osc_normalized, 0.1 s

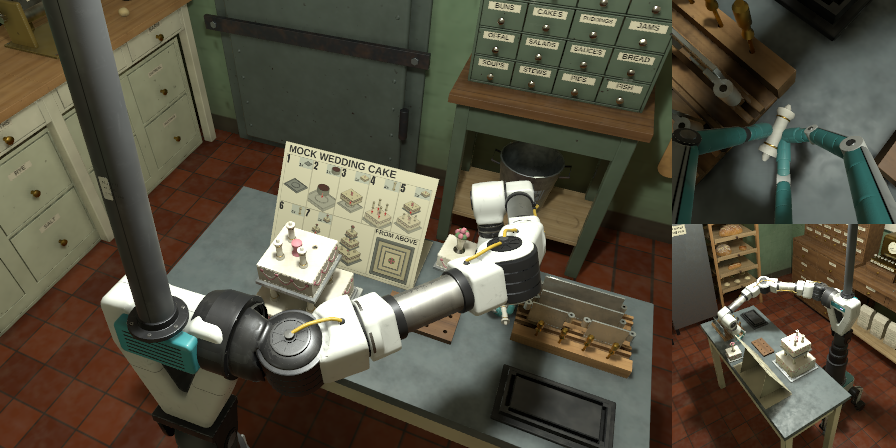R 540 -519 14, -37 -31 -88, -19 95 -26, 6, tips 0 -21 198, 4 1 200, -4 1 200. Base. Camera -327 -438 1098, 66 27 -70, 35 -94 -3

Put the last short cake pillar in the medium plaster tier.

[-0.021, 0.070, 0.110, 0.052, -0.045, 0.056, 0.84, 0.000, 0.000, 0.000, 0.000, 0.000, 0.000, 0.000, 0.000, 0.000, 0.000, 0.000, 0.000]
